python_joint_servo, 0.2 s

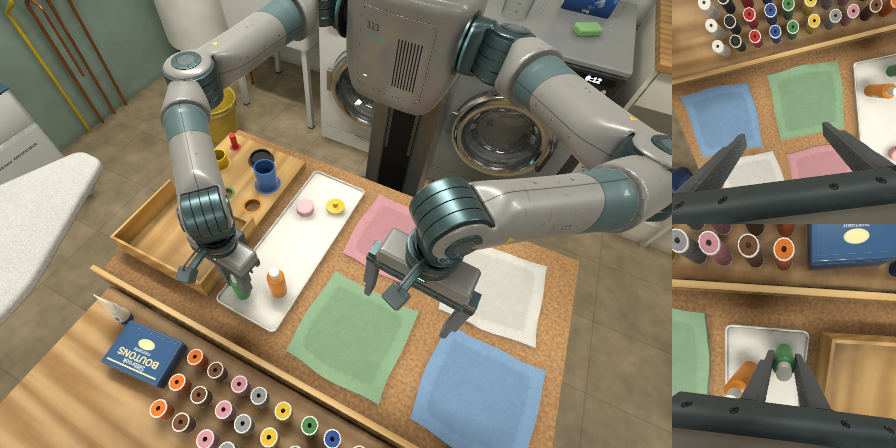R joints 89 9 -90 61 -91 89 -128, 736 -28 857, 0 0 -100, 0 -100 0, 33. L joints 103 44 -91 88 99 -98 44, 658 307 1004, 0 0 -100, 0 -100 0, 128. Torso joints 622. Base. Camera 921 319 1585, -49 -29 -82, -53 85 2
right.servo_j([1.546, 0.159, -1.576, 1.069, -1.593, 1.547, -2.228])
right.gripper.move(0.033)
left.servo_j([1.799, 0.772, -1.588, 1.533, 1.728, -1.716, 0.772])
left.gripper.move(0.128)
torso.move(0.622)
base.move(0.000, 0.000, 0.000)

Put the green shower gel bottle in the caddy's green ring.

right.servo_j([1.546, 0.155, -1.576, 1.060, -1.591, 1.550, -2.234])
right.gripper.move(0.029)
